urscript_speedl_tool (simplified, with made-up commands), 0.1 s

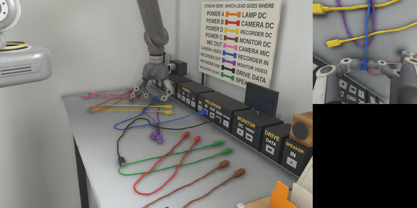R -4 391 1154, -2 100 10, -94 -5 34, 15, tips 0 -22 157, 30 103 173, 0 17 159, -30 96 175. Base. Camera 1267, 0 34 94, 100 0 0

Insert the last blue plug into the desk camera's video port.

speedl(in_tool([-0.014, 0.003, -0.090, 0.03, -0.02, 0.09]), a=5)
rq_move(254)
set_thumb([0.000, 0.000, 0.000])
set_index([0.000, -0.016, 0.006])
set_middle([0.000, 0.000, 0.000])
set_ring([0.000, -0.010, 0.005])
set_base([0.000, 0.000, 0.00])
